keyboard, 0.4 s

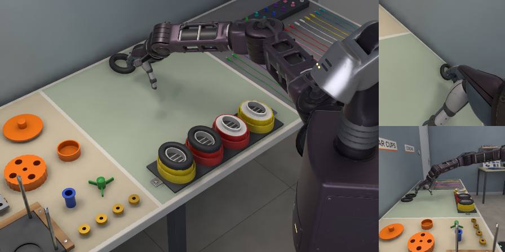R -139 998 1307, -2 100 3, -59 -3 80, 81, tips 13 -20 98, 18 98 99, 3 98 100, -11 99 97, -23 94 81. Base. Camera 1061, -1 67 74, 100 1 0

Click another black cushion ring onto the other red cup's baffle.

> a2 f3 w3 B 47 -80 0.0
